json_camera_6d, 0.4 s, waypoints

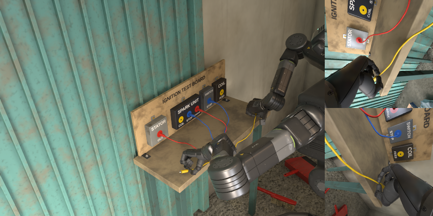R 481 40 1612, 37 44 82, -81 -28 52, 0, tips 17 38 106, 21 53 109, 6 43 69, -10 40 62, -21 39 56. L 103 266 1301, -41 88 24, 52 44 -73, 0, tips 17 -38 106, 19 -53 107, 7 -44 68, -10 -40 61, -21 -40 55. Base. Camera 925, -10 -85 -52
{"right": {"position": [0.481, 0.040, 1.612], "rotation": [-0.458, 0.854, -0.248, -0.806, -0.282, 0.520], "gripper": 0.000, "thumb": [0.017, 0.038, 0.106], "index": [0.021, 0.053, 0.109], "middle": [0.006, 0.043, 0.069], "ring": [-0.010, 0.040, 0.062], "little": [-0.021, 0.039, 0.056]}, "left": {"position": [0.103, 0.266, 1.301], "rotation": [0.750, 0.177, 0.637, 0.517, 0.443, -0.732], "gripper": 0.000, "thumb": [0.017, -0.038, 0.106], "index": [0.019, -0.053, 0.107], "middle": [0.007, -0.044, 0.068], "ring": [-0.010, -0.040, 0.061], "little": [-0.021, -0.040, 0.055]}, "base": [0.000, 0.000, 0.000]}

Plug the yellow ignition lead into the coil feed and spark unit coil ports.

{"right": {"position": [0.466, 0.008, 1.606], "rotation": [-0.296, 0.866, -0.402, -0.936, -0.181, 0.301], "gripper": 0.000, "thumb": [0.018, 0.043, 0.103], "index": [0.020, 0.048, 0.105], "middle": [0.006, 0.043, 0.065], "ring": [-0.009, 0.040, 0.058], "little": [-0.021, 0.040, 0.053]}, "left": {"position": [0.108, 0.209, 1.306], "rotation": [0.861, 0.209, 0.463, 0.288, 0.550, -0.784], "gripper": 0.001, "thumb": [0.018, -0.042, 0.104], "index": [0.020, -0.048, 0.105], "middle": [0.007, -0.044, 0.063], "ring": [-0.010, -0.041, 0.057], "little": [-0.021, -0.041, 0.052]}, "base": [0.000, 0.000, 0.000]}
